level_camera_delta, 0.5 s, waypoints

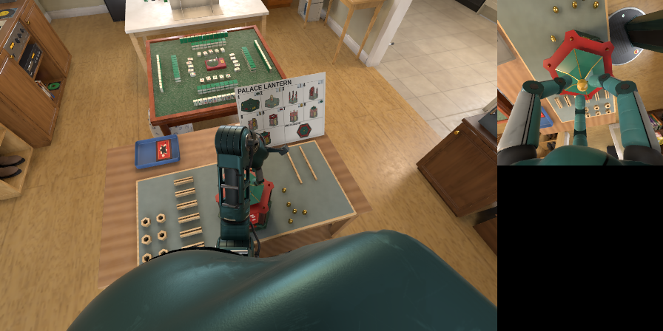R 6 608 362, 1 100 -2, -49 -1 -87, 32, tips 0 -24 152, 21 12 152, -21 12 152. Base. Head -37 57. Camera 893, 0 84 54, 100 0 0

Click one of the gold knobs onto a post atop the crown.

R611559521497543500495t500502500i498498500m502498500 B500500500
